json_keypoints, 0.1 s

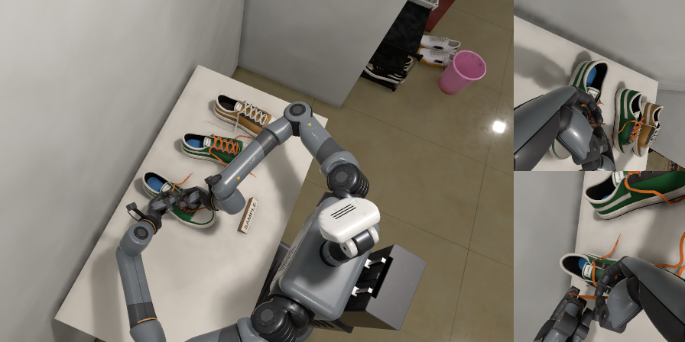R 527 28 128, 66 70 -27, 28 -56 -78, 0, tips 17 39 108, 24 52 110, 6 44 65, -13 41 57. L 539 17 170, -31 -94 -14, -53 5 85, 0, tips 18 -36 107, 25 -56 108, 6 -43 71, -13 -41 63. Base. Camera 238 274 1452, 8 -35 -93, -86 -50 11
{"right": {"points": [448.3, -56.7, 161.1, 524.2, 33.4, 136.2, 529.8, 22.1, 120.7], "thumb": [17.4, 39.0, 108.3], "index": [24.3, 51.6, 109.6], "middle": [5.6, 44.0, 64.6], "ring": [-13.4, 41.1, 57.2]}, "left": {"points": [575.7, 129.5, 186.7, 533.2, 17.1, 179.0, 543.8, 16.1, 162.0], "thumb": [17.6, -36.2, 107.4], "index": [24.8, -56.5, 108.4], "middle": [5.6, -43.4, 70.5], "ring": [-13.2, -40.8, 62.8]}, "base": [0.0, 0.0, 0.000]}

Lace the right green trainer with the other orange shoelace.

{"right": {"points": [448.5, -56.6, 161.4, 524.4, 33.5, 136.7, 530.1, 22.3, 121.2], "thumb": [18.2, 45.9, 105.0], "index": [24.3, 45.1, 105.4], "middle": [5.6, 45.0, 63.5], "ring": [-13.4, 42.5, 56.4]}, "left": {"points": [575.5, 129.6, 186.5, 532.1, 17.3, 180.0, 544.5, 16.1, 159.9], "thumb": [17.7, -32.5, 107.4], "index": [25.3, -60.5, 108.6], "middle": [5.6, -43.8, 74.2], "ring": [-13.5, -40.2, 65.8]}}
